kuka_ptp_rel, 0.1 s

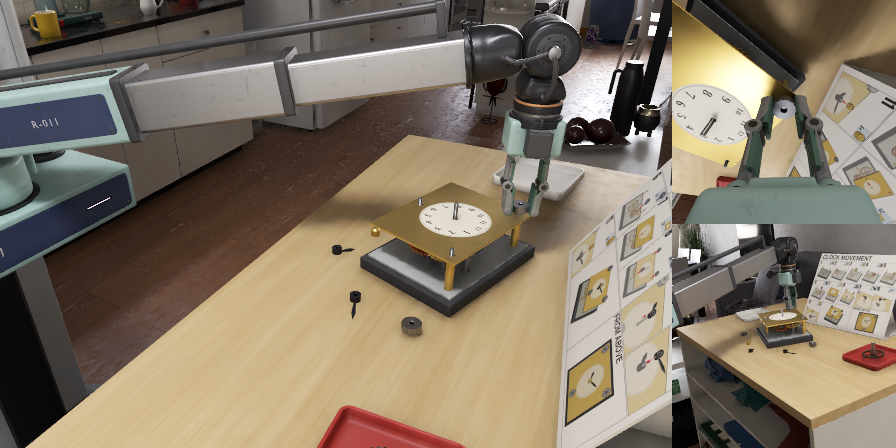R joints -22 99 214 214 0 -99 -92, 862 329 99, 0 0 -100, 91 41 0, 24. Torso joints 558. Base. Camera 996 -443 489, -44 75 -50, 87 50 -1

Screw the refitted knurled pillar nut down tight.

PTP_REL {A1 0.01, A2 0.00, A3 -0.1, A4 -0.1, A5 0.04, A6 0.01, A7 12.67}
GRIP(0.5)
